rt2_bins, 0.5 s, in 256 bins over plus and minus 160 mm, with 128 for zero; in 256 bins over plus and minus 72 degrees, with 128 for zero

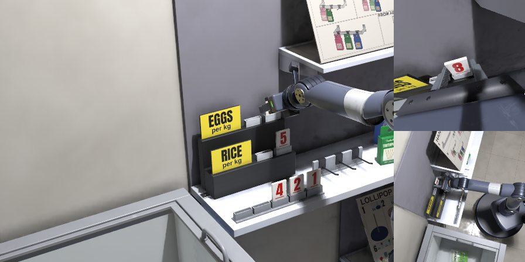R 535 -350 202, 68 -53 -50, -62 -79 0, 52. Base. Camera -35 1196 914, 42 -80 -43, -90 -44 -7

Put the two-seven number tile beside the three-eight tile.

0 91 163 137 131 132 128 151 128 128 128
